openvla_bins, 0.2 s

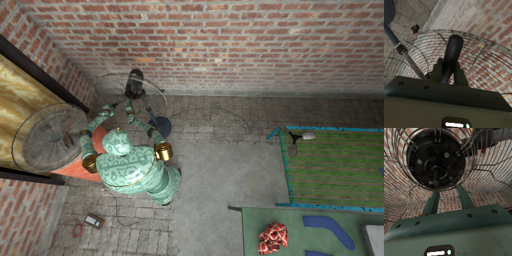R -605 -255 1617, -27 -89 37, 6 37 93, 44. L -801 -229 1720, 6 -57 82, -46 -75 -48, 27. Base. Camera 2359, -4 -40 -91

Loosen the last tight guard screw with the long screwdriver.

128 128 128 128 128 128 103 135 133 139 127 142 124 1 128 128 128
